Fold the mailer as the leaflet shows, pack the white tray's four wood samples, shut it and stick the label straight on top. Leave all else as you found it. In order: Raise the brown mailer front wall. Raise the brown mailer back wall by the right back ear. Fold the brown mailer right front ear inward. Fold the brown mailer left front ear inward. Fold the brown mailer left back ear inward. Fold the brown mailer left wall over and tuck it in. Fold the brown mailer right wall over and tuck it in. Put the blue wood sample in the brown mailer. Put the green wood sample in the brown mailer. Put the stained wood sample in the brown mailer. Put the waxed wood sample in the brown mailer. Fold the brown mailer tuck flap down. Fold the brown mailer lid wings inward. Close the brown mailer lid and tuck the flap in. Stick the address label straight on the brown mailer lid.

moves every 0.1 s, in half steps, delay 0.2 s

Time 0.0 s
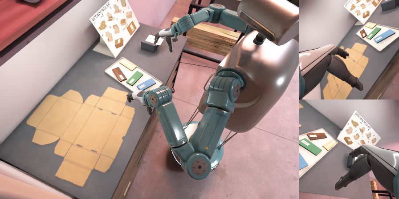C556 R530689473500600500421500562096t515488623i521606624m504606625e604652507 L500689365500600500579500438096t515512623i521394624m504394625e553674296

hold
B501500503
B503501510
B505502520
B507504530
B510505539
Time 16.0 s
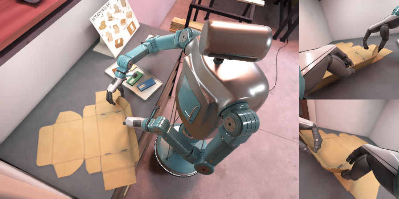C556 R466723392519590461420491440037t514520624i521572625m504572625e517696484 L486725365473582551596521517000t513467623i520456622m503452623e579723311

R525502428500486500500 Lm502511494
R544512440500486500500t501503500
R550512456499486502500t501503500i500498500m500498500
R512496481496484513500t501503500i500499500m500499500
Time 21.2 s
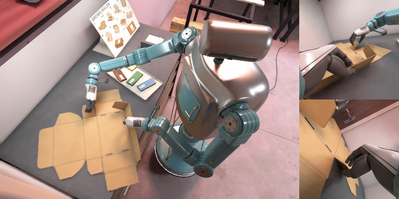C556 R427728381470585457521462410020t515527625i521563625m504562625e498692452 L486725365473582550596521517000t513467623i520455622m504453622e578722308

R504486466537488502500i500495500m500495500
R505490468533490501500i500494500m500495500
R503494482520494502500i500495500m500495500
R502496494i500494500
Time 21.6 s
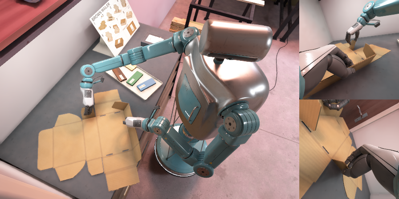C556 R427725375472594479529487405014t515528625i521558625m504555625e492682442 L486725365473582550596521517000t514467623i521455622m505454622e578722308

Rt500506499i500498499m500500499
Rt500511498i499497498m500499499
Rt501515496i499495497m500498498
Rt501514495i499494497
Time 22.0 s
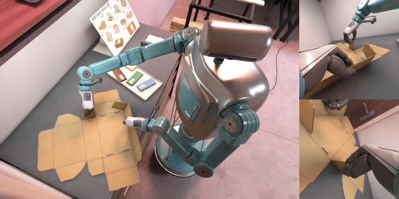C556 R428724373471595487532496405008t515528625i521552626m504551625e491679438 L486725365473582550596521517000t514467623i521455622m505454622e578722308

Rt501512496i500493497m501496498
Rt501510497
R502500501501502502500
R507498504500504515500m500497499e508520546 L499504504501498498500
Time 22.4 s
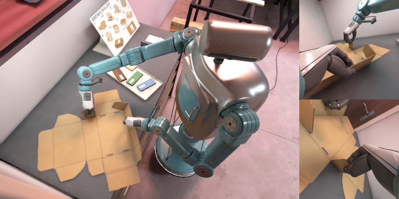C556 R428724373472595487532496405000t515536623i521550624m504550624e491679438 L486725365473582550596521517000t514467623i521455622m505454622e578722308

R517494507498504529500t501511497 L498504506501496498500
R527492508494502534500 L498506508501496498500
R529492506490498535500 L496506507499494496500
R530494504488494534500 L490506505501494490500e482496505
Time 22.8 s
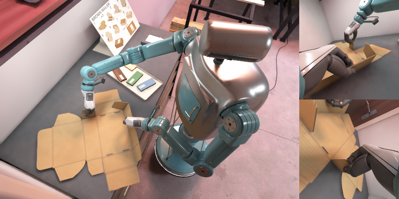C556 R429724374461591487530499405000t515536623i521550624m505549624e492683447 L486725365472582550596521518000t514467623i521456622m505454622e578722309

R531498507488494536500i499493497m500495498 L486506506504496487500e470490496
R531500507488494536500 L486506504504496485500t505471487m500511493e466490494
R533504507488494534500t504512496i499493498 L487506502505494483500e468492497
R535508508488494534500 L486506504505494483500e467490499
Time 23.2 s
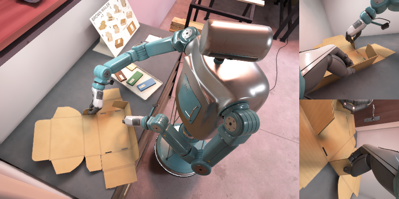C556 R434722375439577480532500405000t514536624i521549624m504550625e499690461 L485725367475582551596516522000t514467624i521456622m505454621e575721310

R537510511489492532500 L484506504505494483500e470488497
R537510511493492519500 L486508504505494483500e471488498
R534514512496494505500 L486508504505494483500e471488498
R532520511500494500500 L486508504507496483500e473488499
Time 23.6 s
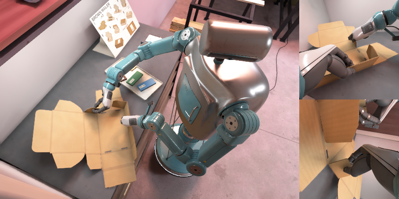C556 R440722377423557471536500407000t514535624i521549624m504549625e507696471 L483725367482583553597504526000t513468623i521457622m505454621e568719309

R532524511501494498500 L488506505506494485500e476490497
R528530512501494498500 L492506506e484492497
R524534511501494498500 L496506507501494496500e490496497
R515534506t506513496i499492496 L498506506e497498497
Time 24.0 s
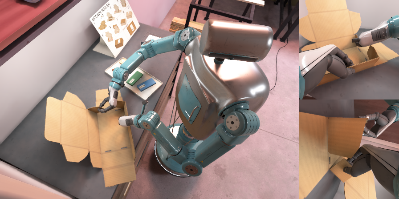C556 R447724379423554466540500408000t514535624i521549625m504549624e511697476 L481725367490582557595492529000t513468623i521457622m505454621e562716308

R506534502
R499532498
R499536498504500499500
R500536492510498501500t501512496i499492497
